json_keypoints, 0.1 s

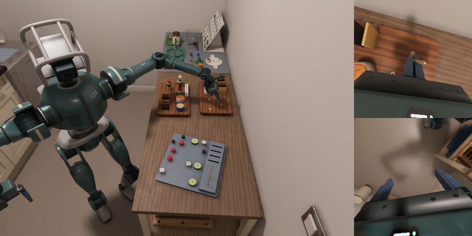R 333 -417 233, 0 0 -100, 0 100 0, 110. L 350 769 85, 36 35 -86, 69 -73 0, 3. Base. Camera 976 -233 1011, -51 50 -70, 70 72 0
{"right": {"points": [333.2, -416.7, 353.0, 333.2, -481.7, 233.0, 333.2, -351.7, 233.0]}, "left": {"points": [305.8, 727.6, 188.3, 357.3, 760.9, 84.5, 341.7, 777.6, 84.6]}, "base": [0.0, 0.0, 0.000]}

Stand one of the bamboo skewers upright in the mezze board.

{"right": {"points": [333.2, -416.8, 352.9, 333.2, -481.8, 232.9, 333.2, -351.8, 232.9]}, "left": {"points": [307.0, 727.1, 183.0, 357.7, 761.4, 79.3, 343.7, 776.2, 79.3]}, "base": [-0.1, 0.1, 0.000]}
